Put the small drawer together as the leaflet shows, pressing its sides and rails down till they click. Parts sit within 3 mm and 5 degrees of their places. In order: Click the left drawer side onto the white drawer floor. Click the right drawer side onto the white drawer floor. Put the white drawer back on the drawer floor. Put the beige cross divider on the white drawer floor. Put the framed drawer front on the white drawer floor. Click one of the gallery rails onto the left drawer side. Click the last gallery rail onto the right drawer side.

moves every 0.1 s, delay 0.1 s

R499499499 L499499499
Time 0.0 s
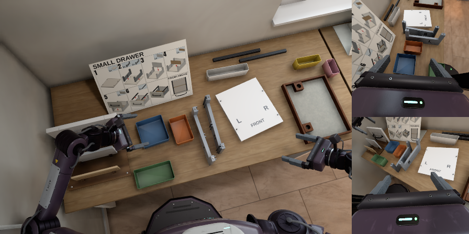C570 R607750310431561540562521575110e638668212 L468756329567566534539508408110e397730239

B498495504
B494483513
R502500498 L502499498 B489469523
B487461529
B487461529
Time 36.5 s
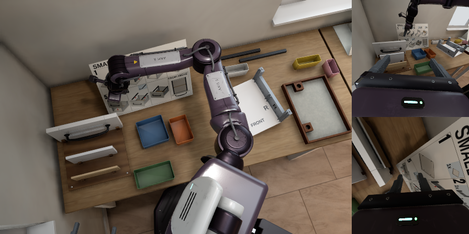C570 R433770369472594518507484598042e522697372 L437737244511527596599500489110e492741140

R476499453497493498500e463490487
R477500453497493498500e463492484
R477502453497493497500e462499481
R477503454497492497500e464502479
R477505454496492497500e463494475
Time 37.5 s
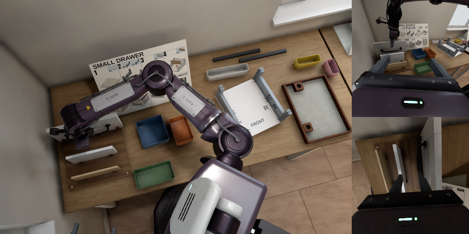C570 R405776316482598498478498598042e484692346 L437737243511527596599500489110e492741140

R492518484498497499500
R498517493
R501512499
R502507501
R501502500
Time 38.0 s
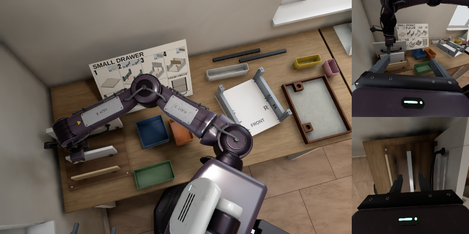C570 R403783311483599496476500597042e481696342 L437738243511527596599500489110e492741140

R501500500
hold
hold
hold
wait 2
R503499501
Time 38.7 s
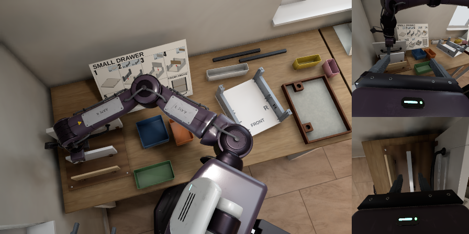C570 R403784311483598496476500597042e481696341 L437738243511527596599500489110e492741140

hold
hold
hold
R497494500
R492488498
R485478496
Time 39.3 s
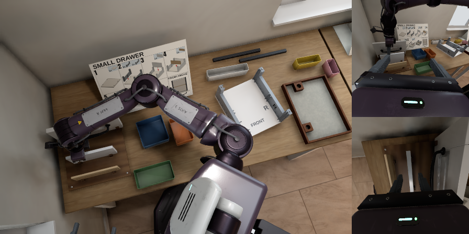C570 R401781311483598496476500597042e480695340 L437738243511527596599500489110e492741140

R478470494
R475466494500499500500
R477467494
R484476496
R492486498
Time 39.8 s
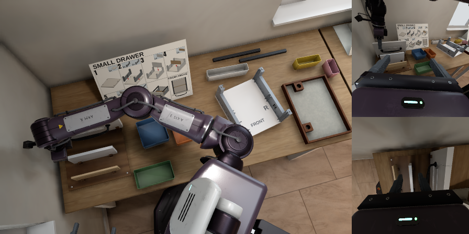C570 R389766308483598495475500597042e473688325 L437738243511527596599500489110e492741140

R497493500e496494486
R500497501
hold
R502499500
hold
hold
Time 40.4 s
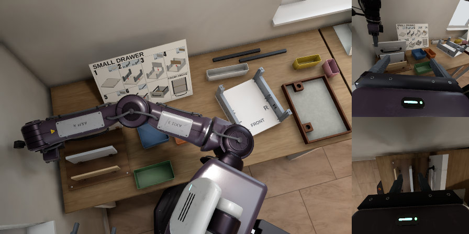C570 R387764307483598496475500597042e472686322 L437738243511527596599500489110e492741140

hold
R504504501
R505510501
R508520502
R510529502
R511533502500501500500
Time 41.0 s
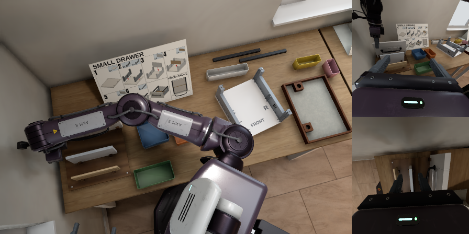C570 R389771308483598496475500597042e473690326 L437738243511527596599500489110e492741140

R511531502
R508522501
R505512501
R504505500
R503502500
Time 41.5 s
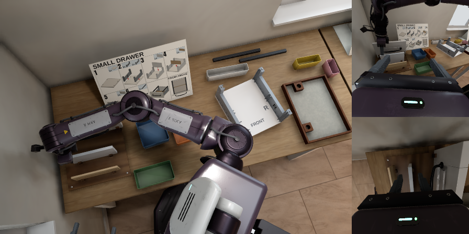C570 R392783309483599496476500597042e474695329 L437738243511527596599500489110e492741140

hold
hold
hold
R501503501
R501508501
R502514500
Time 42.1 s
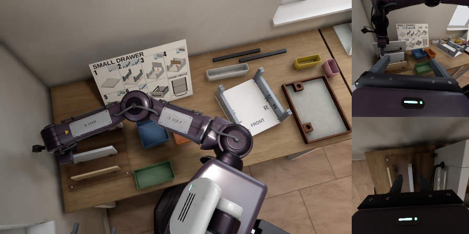C570 R392785309483599496476500597042e474697328 L437738243511527596599500489110e492741140

R502518500
R502519500
R502519500
R502515501
R502510500
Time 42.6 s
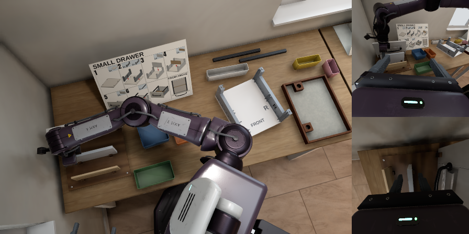C570 R392795309483599496476500597042e473703326 L437738243511527596599500489110e492741140

R502504500
R502501500
hold
R502499500500499501460
R502499500500500501460
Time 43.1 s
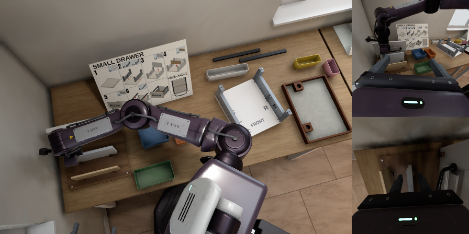C570 R392797309483598496475500597042e473703326 L437738243511527596599500489110e492741140

R502499501500500500460
hold
hold
R502499500500500500471
hold
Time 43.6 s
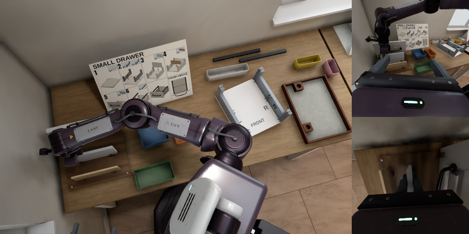C570 R392797309483598496475500597012e473703326 L437738243511527596599500489110e492741140

hold
R502496500
R502491500
R502482501
R502473501
R503472500
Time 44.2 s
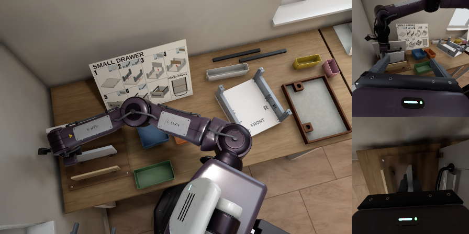C570 R392792309483598496475500597011e474699328 L437738243511527596599500489110e492741140

R502479500
R502488500
R502495500
hold
hold
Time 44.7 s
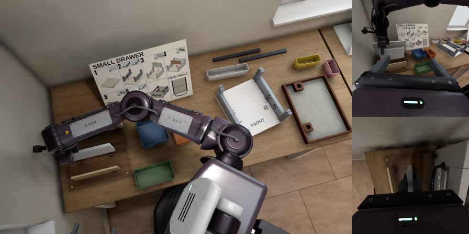C570 R392785309483598496475500597011e474696329 L437738243511527596599500489110e492741140

hold
R503493501
R503486501
R504476503500499500500
R508468505500497500500
R516464511502494500500
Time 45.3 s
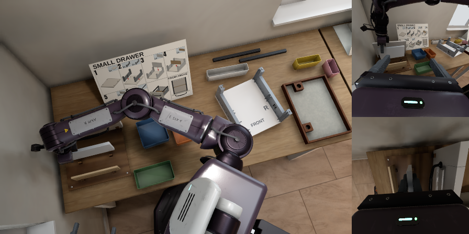C570 R393777309483598496474500597011e476691332 L437738243511527596599500489110e492741140

R523465517503490501500
R529467522503487501500
R532469525503485501500
R533472526504485501500
R534475526505484501500e530475523
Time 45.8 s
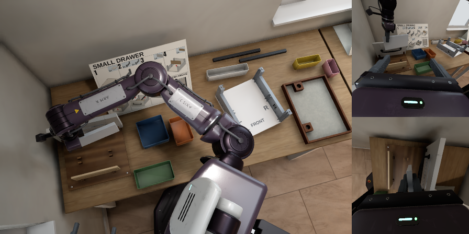C570 R406759320480598497453493588011e490679350 L437738243511527596599500489110e492741140

R535481526505484500500e532474520
R535486527505484500500e534482520
R535492528505484500500e535491521
R535496527504484500500e534497520
R531498524504486500500e531498516
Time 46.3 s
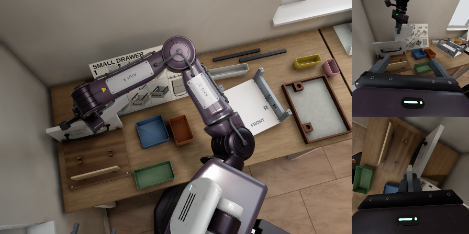C570 R425752335479598500429484568011e510671362 L437737243511527596599500489110e492741140

R526499521504488500500
R519499514503491500500
R512499508502495500500
R506499503
hold
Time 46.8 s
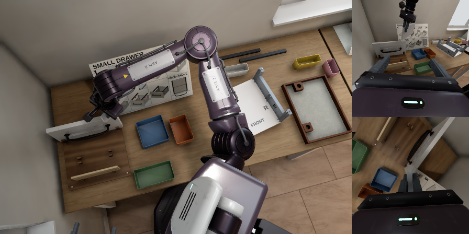C570 R435752343478597501418481554011e519671367 L437737243511527596599500489110e492741140

R501499500501500500500
hold
hold
B500499499
B497495493
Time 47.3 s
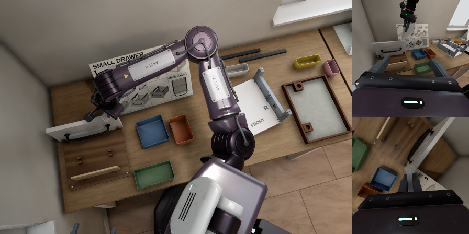C570 R435752343478597502418480554011e520671367 L437738244511527596599500489110e492741141

B491486481
B484475466
B477466454
B472459444
B468454436
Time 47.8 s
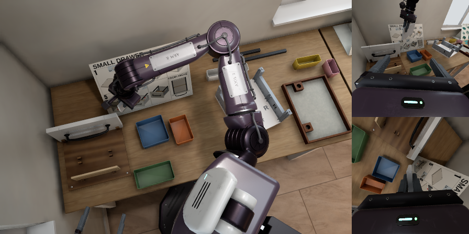C570 R460752361478598504425481563011e554671375 L451738261522527594597500477110e494742155

B465450430
B464449428
B464450428
B466452431
B469456438
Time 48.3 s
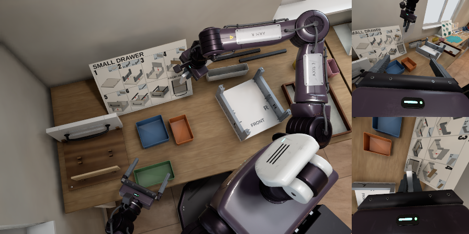C570 R526752389480597510445481581011e619671378 L490738296546527584588500452110e503741182

B474461446
B479469457
B486478469
B492488483
hold
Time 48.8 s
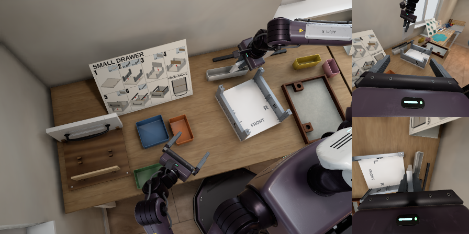C570 R572752398481597513460480589011e654671372 L520737312560527575578500438110e511741196

hold
hold
hold
hold
hold
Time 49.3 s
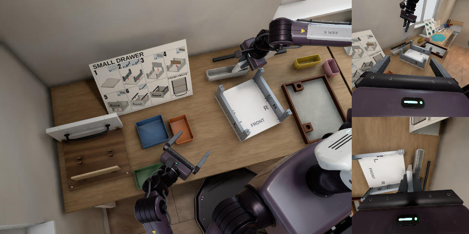C570 R570752397482598513459481589011e654671372 L519738312560527575578500438110e511741195

hold
hold
hold
hold
R502497498497500499500
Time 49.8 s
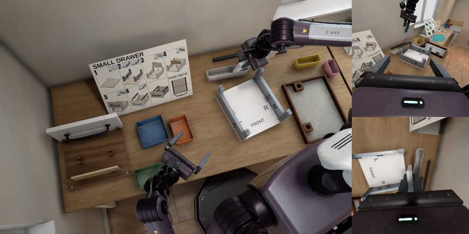C570 R571752397482597513460481589011e654671372 L519738312560527575578500438110e511741195

R502495498493499499500
R502493497490499499500
R502493496488499498500e489494500
R502499497490499498500e488494500
R501507498495499499500
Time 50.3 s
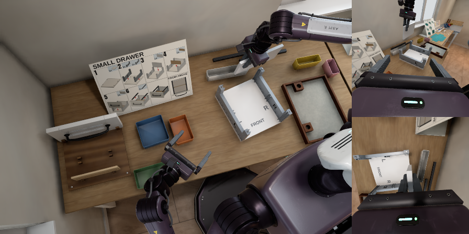C570 R571749396484599496458497591011e651669372 L519737312560527575578500438110e511741195

R501511499498500499500
R502510499e496501501
R502506499
hold
hold
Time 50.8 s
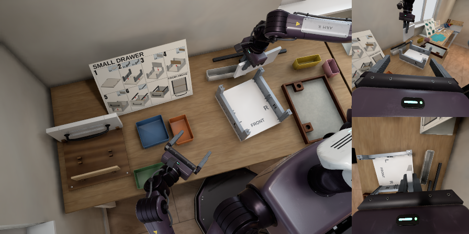C570 R571754396485599493458500591011e650670373 L519738312560527575578500438110e511741195

R501499499
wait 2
R501495499
R500493499
R497496497
R494502495
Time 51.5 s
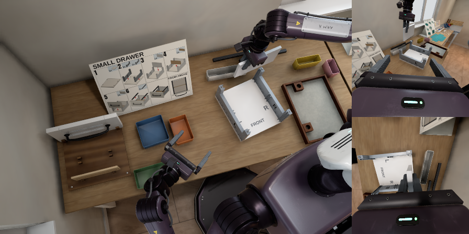C570 R570753395485599493458500591011e649670373 L519737312560527575578500438110e511741195

R488511493500499500500
R484519492
R484521492
R487520493501500501500
R493515495
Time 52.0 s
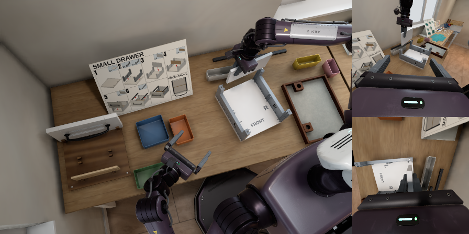C570 R562763392484598493457500590011e642674375 L519738312560527575578500438110e511741195

R499509497
R502504499
R502501500
hold
hold
hold
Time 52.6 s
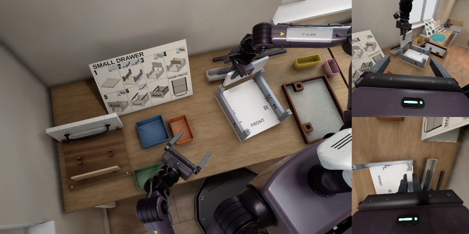C570 R562766392484598493457499590011e642676375 L519738312560527575578500438110e511741195

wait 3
R501500499500500499500
R502503499
R502504499500500499500
R501504499
R501504499
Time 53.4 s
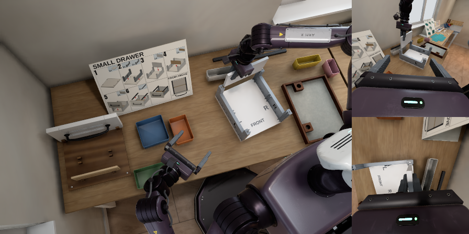C570 R562767391484599492457500590011e641676375 L519738312560527575578500438110e511741195

R502504499
R501502499
R501501499
R501501499
hold
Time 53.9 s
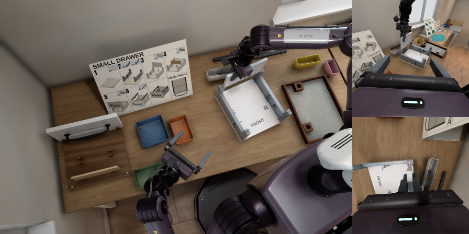C570 R562769391485599493457500590011e641677376 L519738312560527575578500438110e511741195

hold
hold
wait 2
R501504499
R501511499
R502519500
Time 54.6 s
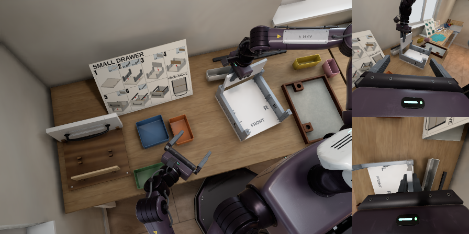C570 R561772391484599493457500590011e640679376 L519738312560527575578500438110e511741195

R502523500
R501526499
R502526499
R502526499
R501525500
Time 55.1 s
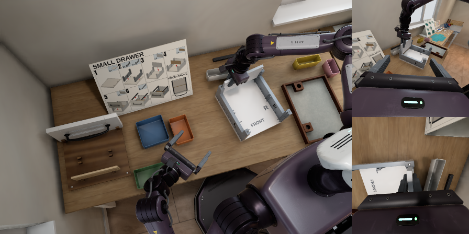C570 R562788391484599492457500590011e638686377 L519738312560527575578500438110e511741195

R501520499
R501514499
R502509500
R502506500
R501503499
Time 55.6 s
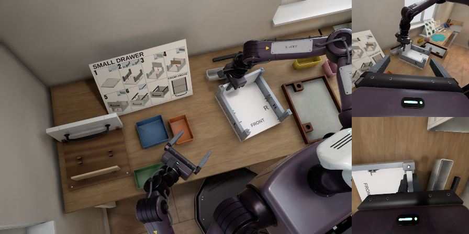C570 R562795391485599492457500590012e636690378 L519737312560527575578500438110e511741195

hold
hold
R501501499500500500518
hold
hold
hold
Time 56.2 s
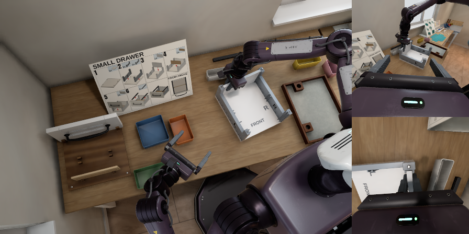C570 R562795391484598493457500590014e636690378 L519738312560527575578500438110e511741195

hold
R501499500
R501498500
R501494500
R501488499
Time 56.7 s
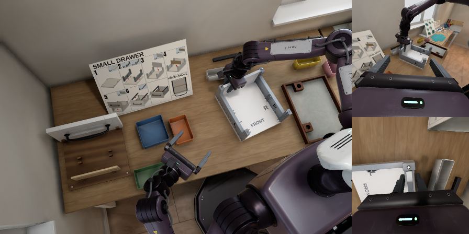C570 R562795391485599493457500590029e636690378 L519738312560527575578500438110e511741195

R501479499e503487499
R501472499500501500508e503483498
R498472499501502500500
R494477497502503501500
R486483496505506502500
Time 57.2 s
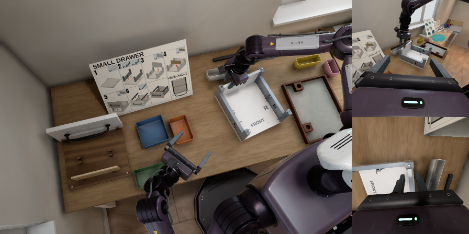C570 R560782391484599495460498591029e638683377 L519737312560527575578500438110e511742195

R478487495508508504500
R473493494510510505500
R472498494510511506500
R474503493509511506500
R477507494508509506500
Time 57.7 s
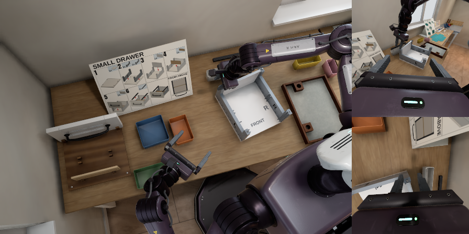C570 R546779388476596515479479595037e631683377 L519738312560527575578500438110e511742195

R484507496506506504500
R491504498504504503500
R497501498
R501500499
hold
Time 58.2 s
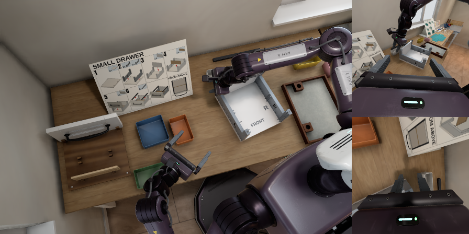C570 R540782387473593523486473595037e627686376 L519738312560527575578500438110e511742195

hold
hold
B502504507
B507511520
B512519534
B515527546
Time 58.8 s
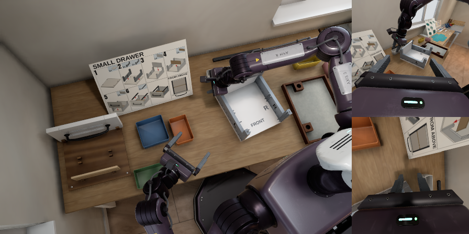C570 R533781385471593522482473595037e615686378 L515737309557527578581500441110e509742191

B518533557
B521538565
B522541570
B522542572
B522541571
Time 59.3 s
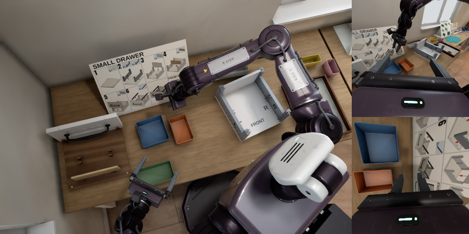C570 R481782363467593514460473588037e562686376 L481738285537527589592500462110e506742168

B521539568
B519536562
B516530553
B513524542
B510517530
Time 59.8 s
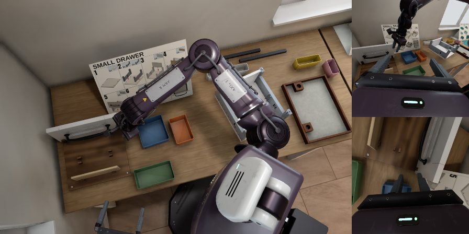C570 R436782328465594506440473575037e516686363 L455738252514527595599500486110e508742148

B505509516
hold
hold
hold
hold
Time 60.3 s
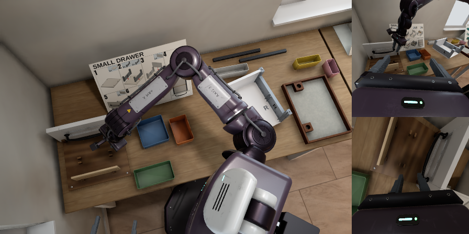C570 R432782324465593505438473573037e511686361 L454737249511527596599500489110e508742145

hold
hold
hold
hold
hold
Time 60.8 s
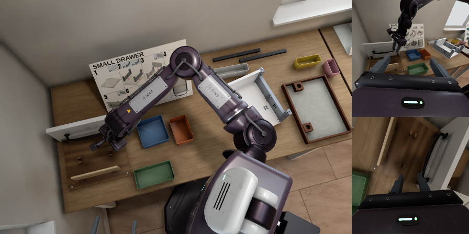C570 R432782323465593505438473573037e511686361 L453738248511527596599500489110e508742145

hold
R498500496499501500500
R494500491498503500500
R488501484496507500500
R483501477493510500500
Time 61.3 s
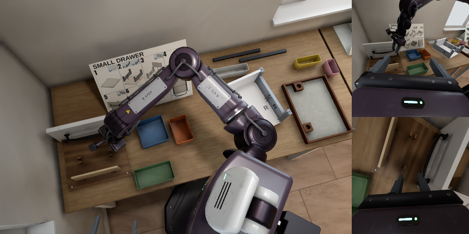C570 R429782321465594504440474576037e508687358 L453738248511527596599500489110e508742145

R478502470492512500500
R475502466491513500500
R474502465490513500500
R474501466490514499500
R477502468491513499500
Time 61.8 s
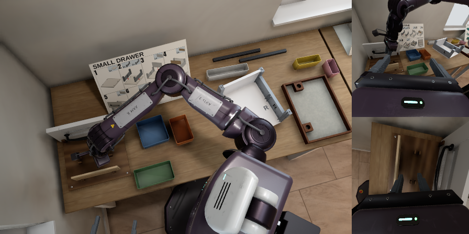C570 R416783303466594496460489591037e496694344 L453738248511527596599500489110e508742145

R480504472493511499500
R486510481495508500500
R492515489497505500500
R497514496498502501500
R501511499
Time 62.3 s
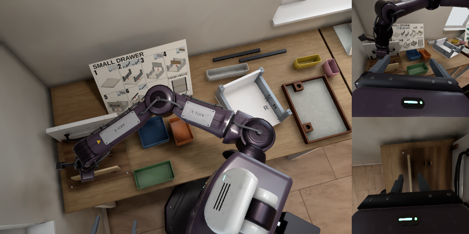C570 R407789292467594492476500597037e491701334 L453738248511527596599500489110e508742145

R502506501
R502502501
R501500500
hold
hold
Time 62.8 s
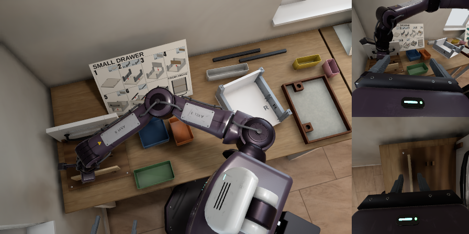C570 R407792292466594492476500597037e491702334 L453738248511527596599500489110e508742145

hold
R502503501
R501508501500500499500
R501514500
R500517500
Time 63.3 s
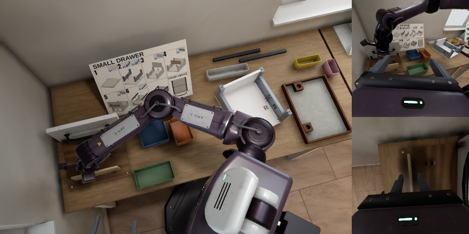C570 R406797292468594492475500597037e490704332 L453738248511527596599500489110e508742145

R501518500
R502517501
R502514501
R501510500
R501505500
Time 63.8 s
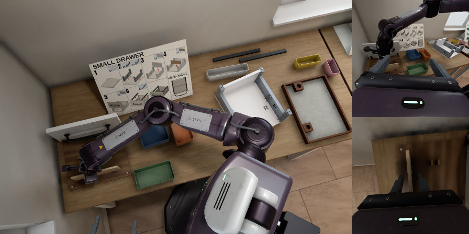C570 R406804292467594492475500597037e490709329 L453738248511527596599500489110e508742145

hold
hold
R502498501500500500462
hold
hold
hold
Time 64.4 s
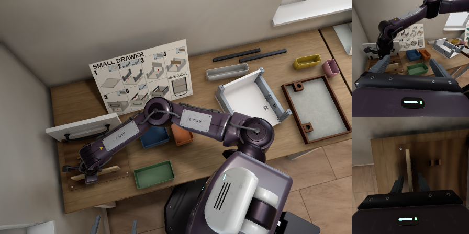C570 R406805292468594492475500597025e490710329 L453738248511527596599500489110e508742145

hold
hold
hold
R501494500
R501487500
